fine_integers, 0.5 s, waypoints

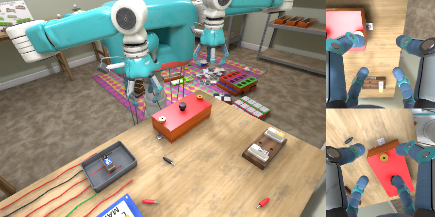R 484 -138 193, -1 1 -100, -70 71 1, 59, tips 0 -37 123, 36 0 123, 0 36 123, -36 0 123. L 371 139 194, -1 1 -100, -92 39 1, 59, tips 0 36 123, 36 0 123, 0 -36 123, -36 0 123. Base. Camera 914 -197 481, -76 20 -62, 30 95 -6
48368,-13841,19313,11903,-29020,-128,5945,0,-3672,12313,3634,0,12332,0,3613,12324,-3627,0,12274,37063,13929,19372,17292,-26189,-140,5909,0,3642,12293,3638,0,12306,0,-3607,12274,-3631,0,12302,0,0,0

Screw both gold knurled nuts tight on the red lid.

done
